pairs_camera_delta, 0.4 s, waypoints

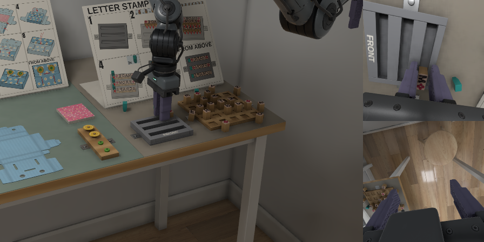R 471 -229 1519, -5 89 46, 50 42 -75, 94. L -55 -22 1682, -5 88 46, -50 -43 75, 24. Base. Camera 794, 5 -89 -46

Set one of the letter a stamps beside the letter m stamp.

R: position x=+0 y=+0 z=+0 | L: position x=+2 y=-16 z=-7 rotation rx=+0.0 ry=+0.3 rz=+0.1 | base forward=+0 left=+0 turn_left=+0.0
